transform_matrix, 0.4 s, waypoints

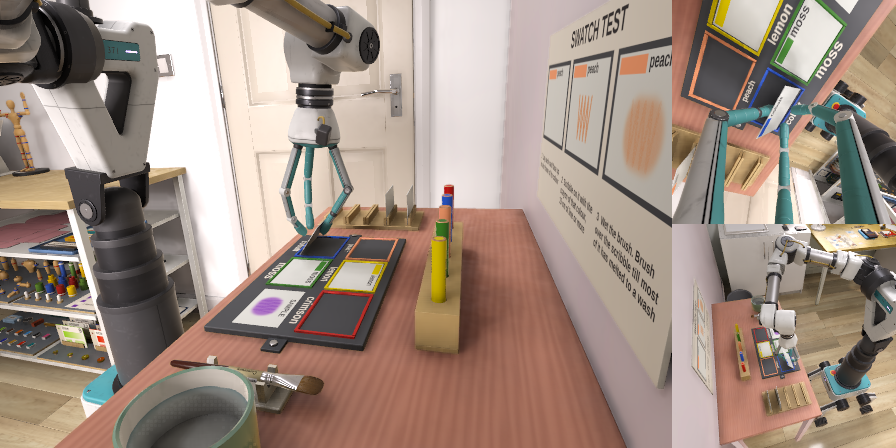R 463 -16 806, -11 0 -99, -99 -2 11, 25, tips 0 -20 200, 16 10 200, -16 10 200. Camera 732 -633 1024, -33 89 -31, 95 32 -7
matrix: 0.022 -0.993 -0.115 0.463 -1.000 -0.022 -0.002 -0.016 -0.001 0.115 -0.993 0.806; gripper: 0.025; thumb: 0.000 -0.020 0.200; index: 0.016 0.010 0.200; middle: -0.016 0.010 0.200

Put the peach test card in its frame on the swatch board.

matrix: 0.022 -0.998 -0.062 0.475 -1.000 -0.023 0.005 -0.015 -0.007 0.062 -0.998 0.784; gripper: 0.065; thumb: 0.000 -0.040 0.200; index: 0.034 0.019 0.200; middle: -0.034 0.019 0.200
